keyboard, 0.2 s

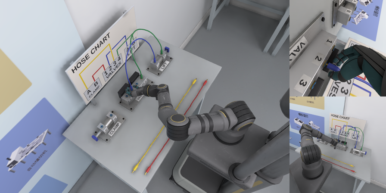R -147 1067 683, -46 44 77, -86 -3 -50, 24, tips 12 21 105, 20 58 105, 5 58 105. Base. Camera 1152, -6 86 50, 100 7 0

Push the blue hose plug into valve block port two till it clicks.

> r4 w1 k7 l5
